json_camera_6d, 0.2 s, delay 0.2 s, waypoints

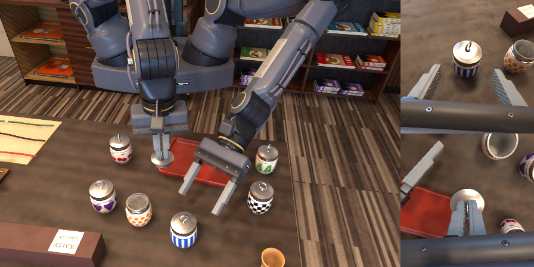R -86 42 685, -3 78 63, -98 9 -16, 5. L 0 137 641, -50 85 -17, -81 -39 44, 75. Camera 1371, 3 -77 -63
{"right": {"position": [-0.086, 0.042, 0.685], "rotation": [0.179, 0.621, -0.763, -0.983, 0.091, -0.157], "gripper": 0.005}, "left": {"position": [0.000, 0.137, 0.641], "rotation": [-0.307, -0.358, -0.882, -0.810, -0.388, 0.439], "gripper": 0.075}}

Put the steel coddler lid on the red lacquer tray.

{"right": {"position": [-0.043, 0.021, 0.781], "rotation": [-0.449, 0.556, -0.700, -0.893, -0.306, 0.330], "gripper": 0.000}, "left": {"position": [0.000, 0.137, 0.641], "rotation": [-0.306, -0.358, -0.882, -0.811, -0.387, 0.439], "gripper": 0.075}}
